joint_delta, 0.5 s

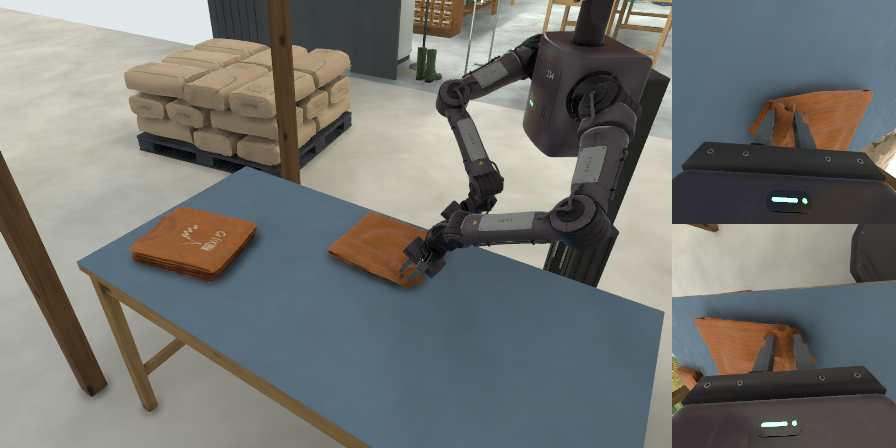R joints 72 -16 -132 86 -78 -33 148, 342 -9 47, 41 -28 -87, -71 49 -50, 25. L joints 38 54 -78 96 -26 -24 -20, 483 180 47, 41 -28 -87, 71 -49 50, 26. Torso joints 865. Base. Camera 676 1245 962, 1 -82 -57, -100 -1 -1

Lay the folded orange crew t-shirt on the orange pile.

R532528550567484522508500 L524531519556404475559500
